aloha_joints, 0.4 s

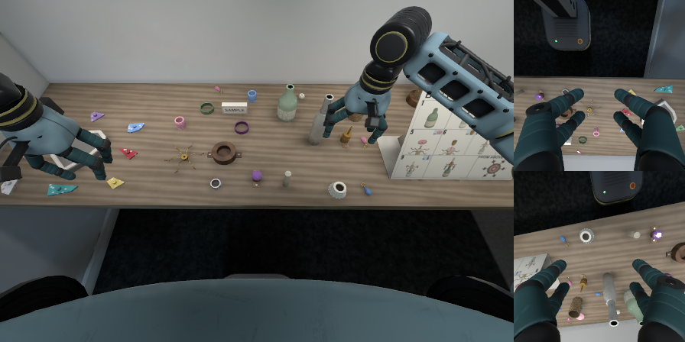R joints 66 50 -61 105 77 -104 -31, 471 -225 269, 0 -1 -100, 18 98 -1, 90, tips 19 -53 131, 19 53 131, -19 53 131, -19 -53 131. L joints 94 90 -81 134 99 -99 -46, 332 321 329, 0 0 -100, 0 100 0, 40, tips 19 28 130, 19 -29 131, -19 -29 131, -19 29 131. Torso joints 782. Base. Head 0 60. Camera 120 1 685, 50 0 -87, 0 -100 0
[1.641, 1.578, -1.413, 2.339, 1.731, -1.730, -0.795, 0.36, 0.019, 0.028, 0.130, 0.019, -0.029, 0.131, -0.019, -0.029, 0.131, -0.019, 0.029, 0.131, 1.158, 0.874, -1.064, 1.827, 1.352, -1.814, -0.535, 0.80, 0.019, -0.053, 0.131, 0.019, 0.053, 0.131, -0.019, 0.053, 0.131, -0.019, -0.053, 0.131, 0.782, 0.000, 0.000, 0.000, 0.001, 1.050]

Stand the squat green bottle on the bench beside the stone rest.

[1.641, 1.577, -1.413, 2.338, 1.731, -1.731, -0.794, 0.40, 0.019, 0.030, 0.131, 0.019, -0.030, 0.131, -0.019, -0.030, 0.131, -0.019, 0.030, 0.131, 1.158, 0.875, -1.063, 1.827, 1.351, -1.812, -0.537, 0.81, 0.019, -0.053, 0.131, 0.019, 0.054, 0.131, -0.019, 0.054, 0.131, -0.019, -0.054, 0.131, 0.782, 0.000, 0.000, 0.000, 0.001, 1.049]
